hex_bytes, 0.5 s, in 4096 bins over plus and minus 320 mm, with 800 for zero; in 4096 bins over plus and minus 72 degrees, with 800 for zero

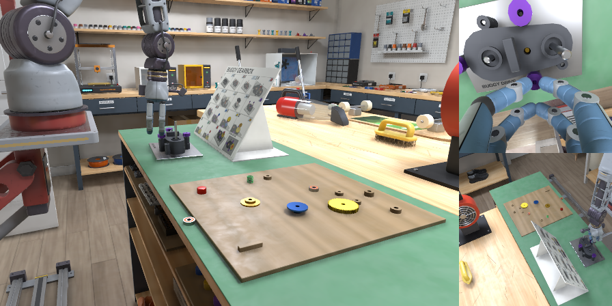R -230 210 1020, -8 100 -4, 18 -3 -98, 7, tips 18 -11 147, 18 12 148, -18 5 146, -18 -5 146. Base. Camera 289, 0 27 96, 100 0 0

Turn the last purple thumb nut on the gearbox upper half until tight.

8397A27FE88A7D1E7DFFF80280D7F78007F37F18007F47F480080B7F4800800800
